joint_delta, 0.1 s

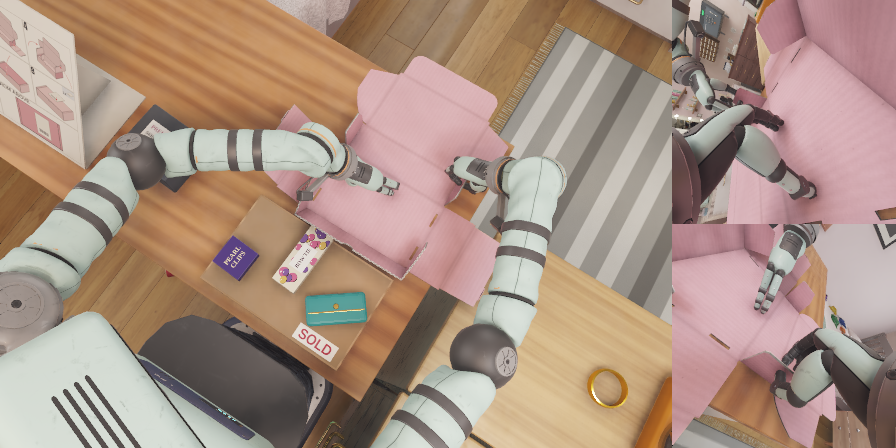R joints 73 32 -44 38 120 -88 -47, 640 -171 48, 6 -4 -100, 14 99 -3, 0, tips 14 29 90, 16 42 91, 5 37 55. L joints 65 28 -58 80 79 -59 -6, 558 -16 12, 26 5 -96, -24 97 -2, 81, tips 12 11 102, 18 -89 104, 3 -90 105. Torso joints 259. Base. Camera 227 -119 976, 23 11 -97, 53 -85 2

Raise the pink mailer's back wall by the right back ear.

R454558495654455559540500t502511495i502491494m500500498 L488494497482499515473493t505490502i504516503m500500500 T499 B500500500
